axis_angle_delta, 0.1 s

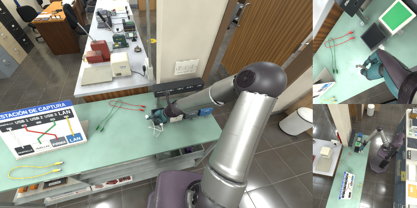R 439 277 1021, -26 86 -43, 58 -22 -79, 0, tips 15 38 124, 16 58 125, 7 45 63, -10 42 56, -22 42 51. Base. Camera 18 166 1684, 63 10 -77, 16 -99 0

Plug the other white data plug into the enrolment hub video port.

position: 4.1 -4.7 1.1; rotation: 0.37 0.74 -0.57 19.5; gripper: 0.0; thumb: 0.3 2.5 -1.1; index: 0.5 -2.5 -1.2; middle: 0.0 -0.1 0.0; ring: 0.0 0.0 0.0; little: 0.0 0.0 0.0
base: 0.0 0.0 0.0
